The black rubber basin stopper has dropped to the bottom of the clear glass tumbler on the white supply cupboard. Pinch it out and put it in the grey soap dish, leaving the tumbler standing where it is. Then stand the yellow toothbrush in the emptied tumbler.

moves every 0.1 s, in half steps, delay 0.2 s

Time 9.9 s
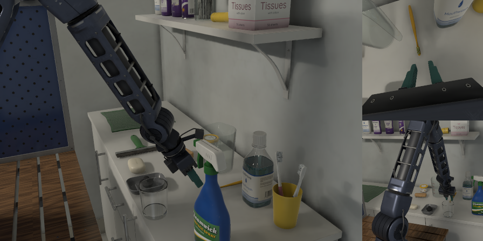C520 R506638482548586519537500407030e415482446

R560520534516500465500
R560530532510500475500
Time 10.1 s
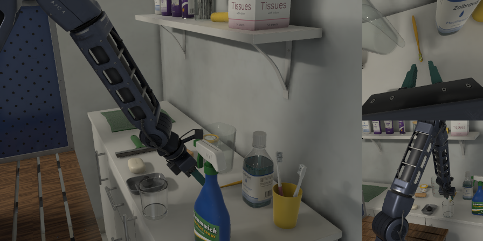C520 R511639485559577523538500407030e422487433

R554538528507500486500
R542538520
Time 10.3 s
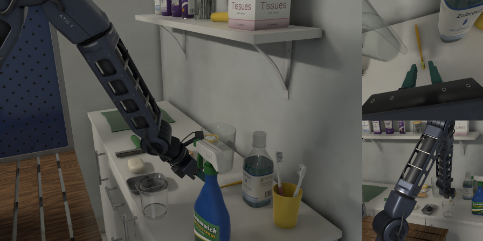C520 R515640487564573526537500407030e425490429

R531536515
R521526509
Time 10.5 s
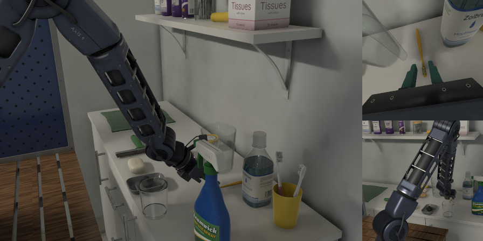C520 R520643490567570527537500407030e432496426

R512516505
hold
